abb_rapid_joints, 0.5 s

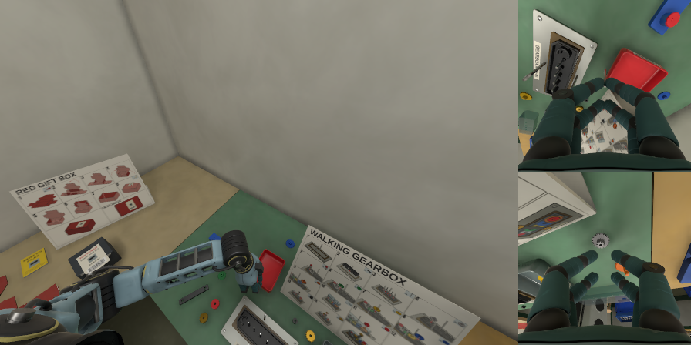R joints 53 92 -123 114 -102 33 -26, 128 -374 54, -22 22 -95, -70 -72 -1, 17, tips 19 -17 131, 19 17 131, -19 17 131, -19 -17 131. L joints 19 36 -57 118 -140 85 65, 326 70 134, 2 -20 -98, 100 6 1, 0, tips 19 8 131, 19 -8 131, -19 -6 131, -19 6 131. Torso joints 830. Base. Camera 135 15 779, 74 15 -65, 20 -98 0
T_ROB_R: MoveAbsJ [52.6,91.9,-122.5,113.9,-102.3,33.2,-25.8], vmax, fine, tool0;
T_ROB_R: g_MoveTo 17.2;
T_ROB_R: Set_thumb [18.5,-16.9,130.9];
T_ROB_R: Set_index [18.6,16.6,131.3];
T_ROB_R: Set_middle [-18.6,17.0,131.1];
T_ROB_R: Set_ring [-18.6,-17.1,131.2];
T_ROB_L: MoveAbsJ [19.2,35.7,-57.2,117.9,-140.0,85.3,65.1], vmax, fine, tool0;
T_ROB_L: g_MoveTo 0.1;
T_ROB_L: Set_thumb [18.6,8.3,130.9];
T_ROB_L: Set_index [18.6,-8.0,130.9];
T_ROB_L: Set_middle [-18.6,-6.5,130.8];
T_ROB_L: Set_ring [-18.6,6.2,130.7];
Set_torso [830.3];
Set_base [0.0,0.0,0.0];

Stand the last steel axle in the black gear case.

T_ROB_R: MoveAbsJ [52.6,91.8,-122.5,113.9,-102.2,33.2,-25.8], vmax, fine, tool0;
T_ROB_R: g_MoveTo 18.0;
T_ROB_R: Set_thumb [18.5,-17.4,131.4];
T_ROB_R: Set_index [18.6,16.7,131.2];
T_ROB_R: Set_middle [-18.6,17.4,131.2];
T_ROB_R: Set_ring [-18.6,-16.6,131.2];
T_ROB_L: MoveAbsJ [20.8,23.5,-74.4,121.2,-146.2,92.7,57.4], vmax, fine, tool0;
T_ROB_L: g_MoveTo 0.0;
T_ROB_L: Set_thumb [18.6,4.8,129.6];
T_ROB_L: Set_index [18.6,-2.7,128.6];
T_ROB_L: Set_middle [-18.6,-2.1,128.4];
T_ROB_L: Set_ring [-18.6,1.1,128.7];
Set_base [0.2,0.0,0.0];
